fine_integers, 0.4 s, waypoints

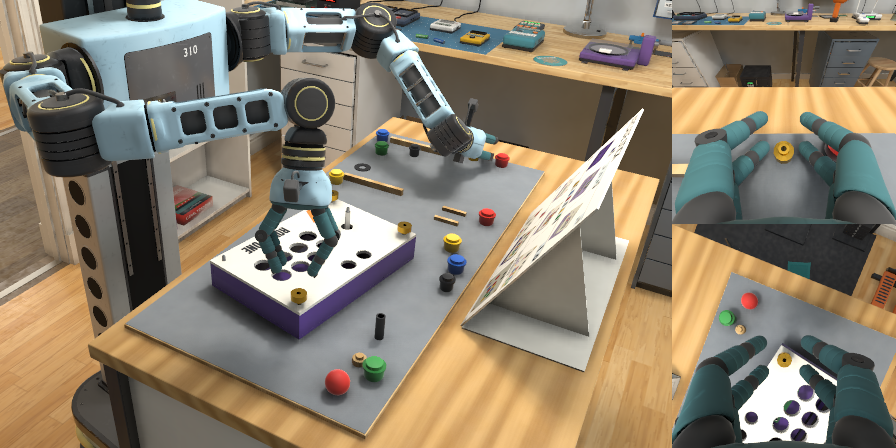R 569 -165 150, 18 -29 -94, -85 -53 0, 35, tips 19 -25 131, 19 26 131, -19 26 131, -19 -25 131. L 460 588 44, -14 89 -43, 99 15 0, 33, tips 18 24 131, 19 -25 131, -19 -24 131, -19 25 131. Base. Camera 1082 -743 679, -52 68 -52, 78 63 3
56926,-16460,14957,25690,-14345,4521,3462,1860,-2531,13131,1857,2551,13126,-1857,2554,13123,-1857,-2529,13080,45963,58850,4396,-13973,-16193,-8727,3252,1829,2407,13118,1857,-2465,13136,-1857,-2426,13086,-1857,2497,13089,0,0,0

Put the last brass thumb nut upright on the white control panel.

56925,-16466,14949,25691,-14347,4516,3455,1860,-2517,13124,1857,2590,13115,-1857,2565,13148,-1857,-2487,13056,45890,58881,3589,-13958,-16237,-8785,3264,1829,2411,13115,1857,-2410,13126,-1857,-2407,13088,-1857,2478,13091,3,9,1
